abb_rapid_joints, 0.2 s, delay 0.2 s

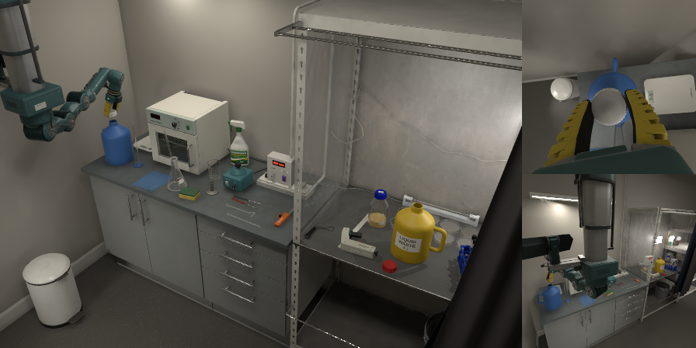R joints 70 78 13 14 22 -99 -74, 244 -574 304, 37 5 -93, 15 -99 1, 53. Torso joints 341. Base. Camera -1813 1051 1369, 47 -72 -51, -84 -54 -1
MoveAbsJ [69.6,77.7,12.6,14.4,21.6,-99.1,-73.8], vmax, fine, tool0;
g_MoveTo 53.1;
Set_torso [341.3];
Set_base [0.0,0.0,0.0];

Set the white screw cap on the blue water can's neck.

MoveAbsJ [69.6,75.5,12.7,14.8,21.5,-97.4,-74.3], vmax, fine, tool0;
g_MoveTo 43.5;
Set_base [-0.3,0.0,0.0];
